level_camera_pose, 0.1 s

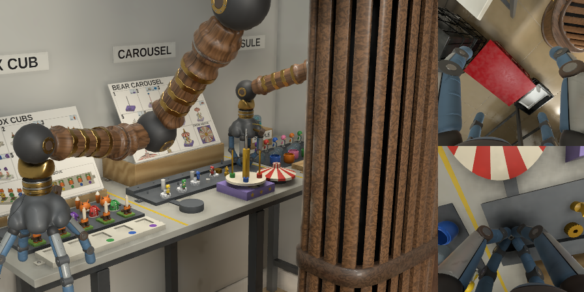R 103 657 2260, 0 100 0, -97 -1 23, 9, tips 0 -12 179, 14 0 179, 0 16 179, -14 0 178. L -372 587 1178, 0 100 0, 76 0 65, 195, tips 0 110 179, 110 0 179, 0 -110 179, -110 0 179. Base. Camera 1487, 0 25 97, 100 0 0
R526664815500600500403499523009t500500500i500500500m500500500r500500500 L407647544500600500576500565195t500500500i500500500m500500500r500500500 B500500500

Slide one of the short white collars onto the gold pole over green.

R526664815500600500403499523000t500509495i485500491m500485492r514500492
